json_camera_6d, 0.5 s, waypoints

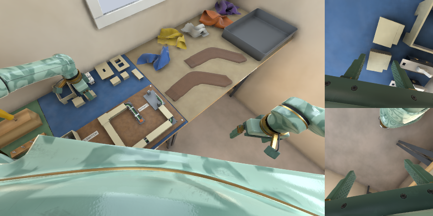R 330 113 538, 0 46 89, -99 -12 6, 110. L -387 -76 728, -1 45 89, -68 -66 33, 60. Base. Camera 645, 0 -45 -89
{"right": {"position": [0.330, 0.113, 0.538], "rotation": [-0.137, 0.881, -0.452, -0.991, -0.123, 0.061], "gripper": 0.110}, "left": {"position": [-0.387, -0.076, 0.728], "rotation": [-0.732, 0.606, -0.311, -0.681, -0.656, 0.326], "gripper": 0.060}, "base": [0.000, 0.000, 0.000]}

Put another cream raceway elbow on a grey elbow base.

{"right": {"position": [0.330, 0.113, 0.538], "rotation": [-0.137, 0.884, -0.447, -0.991, -0.122, 0.062], "gripper": 0.110}, "left": {"position": [-0.387, -0.078, 0.721], "rotation": [-0.732, 0.606, -0.311, -0.681, -0.656, 0.325], "gripper": 0.039}, "base": [0.000, 0.000, -0.001]}
